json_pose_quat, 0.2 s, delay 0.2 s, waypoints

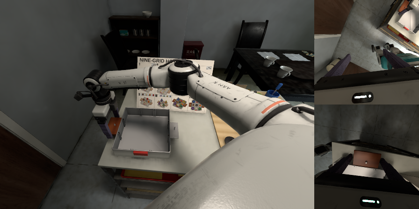R 563 -78 64, -1 1 -100, 80 -60 -1, 112. L 301 322 497, 0 0 -100, 0 -100 0, 128. Base. Head -34 45. Camera 137 -46 574, 59 -40 -70, -57 -82 0
{"right": {"position": [0.563, -0.078, 0.064], "rotation": [0.005, -0.895, -0.446, 0.002], "gripper": 0.112}, "left": {"position": [0.301, 0.322, 0.497], "rotation": [0.000, 1.000, 0.001, 0.000], "gripper": 0.128}, "base": [0.000, 0.000, 0.000], "head": [-0.602, 0.781]}

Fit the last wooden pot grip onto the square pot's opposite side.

{"right": {"position": [0.563, -0.079, 0.068], "rotation": [-0.002, -0.895, -0.446, -0.002]}, "left": {"position": [0.302, 0.321, 0.496]}, "head": [-0.585, 0.778]}
